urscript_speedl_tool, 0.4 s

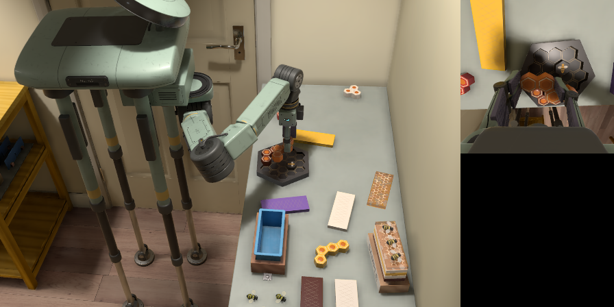R 120 1167 1318, 1 100 -1, -17 -1 -98, 61. Base. Camera 1242, -4 68 73, 100 6 0

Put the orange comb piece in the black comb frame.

speedl(in_tool([-0.029, -0.006, 0.022, 0.01, 0.00, -0.16]), a=5)
rq_move(136)
set_base([0.000, 0.000, 0.000])
